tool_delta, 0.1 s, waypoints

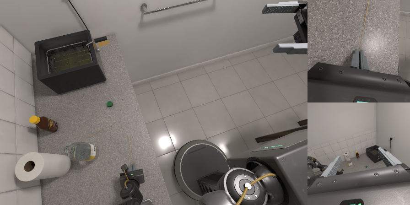R 294 269 301, -100 8 3, 3 -4 100, 110. L -98 900 -18, -10 86 50, 98 0 19, 3. Camera 915, 2 93 37, 100 -2 0

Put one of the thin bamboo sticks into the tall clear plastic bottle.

R500500500 L500500501500500500497
